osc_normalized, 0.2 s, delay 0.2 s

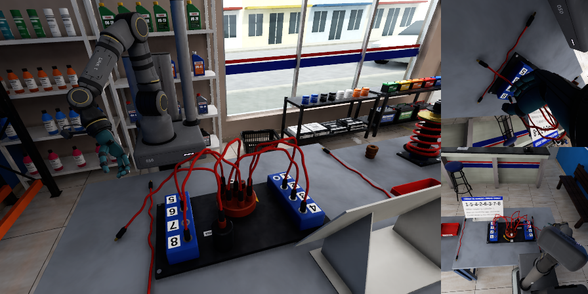R 408 -104 212, 90 5 -44, -39 56 -73, 28, tips 13 19 104, 18 59 105, 3 60 105. Base. Camera 936 81 531, -86 19 -48, 24 97 -5

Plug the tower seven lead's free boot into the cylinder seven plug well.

[0.001, 0.001, -0.231, 0.000, 0.000, 0.000, 0.30, 0.000, 0.000, 0.000, 0.000, 0.000, 0.000, 0.000, 0.000, 0.000, 0.000, 0.000, 0.000]
